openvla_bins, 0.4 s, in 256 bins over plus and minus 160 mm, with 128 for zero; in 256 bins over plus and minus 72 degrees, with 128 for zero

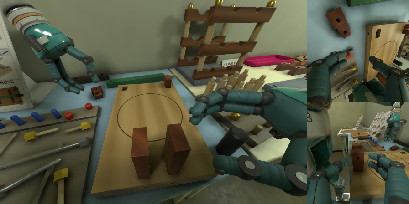R 76 43 136, -97 23 7, -10 -66 74, 51, tips 0 -35 145, 12 33 146, -12 33 146. L -204 -57 308, 45 76 47, 89 -36 -27, 52, tips 0 35 146, 12 -34 147, -12 -34 147. Base. Head 0 40. Camera 245, 0 -77 -64

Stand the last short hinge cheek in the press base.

128 128 128 128 128 128 105 128 128 128 128 128 128 128 128 128 101 99 182 114 75 126 105 128 128 128 128 128 128 128 128 128 128 128 128 128 128
